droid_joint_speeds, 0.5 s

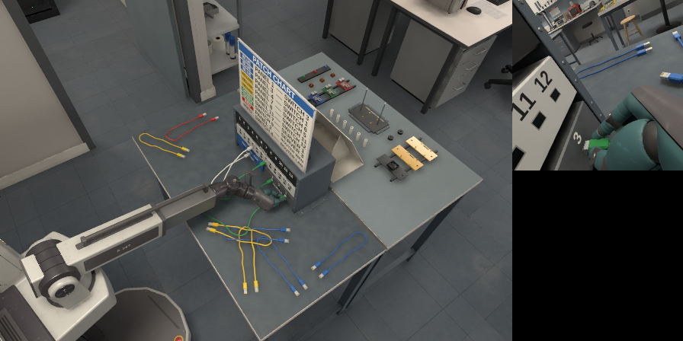R joints 9 75 203 -69 -45 166, 847 -252 62, 87 -22 -44, -30 -94 -13, 0, tips 11 46 120, 15 67 123, 7 33 70, -8 28 64, -17 31 56. Torso joints 704. Base. Camera 139 -742 1400, 44 40 -80, 67 -74 0

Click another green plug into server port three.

[0.01, 0.00, 0.001, 0.00, 0.01, 0.00, 1.00, -0.002, -0.002, 0.003, 0.000, 0.000, 0.000, 0.000, 0.000, 0.000, 0.000, 0.000, 0.000, 0.000, 0.000, 0.000, 0.000, 0.000, 0.000, 0.000]
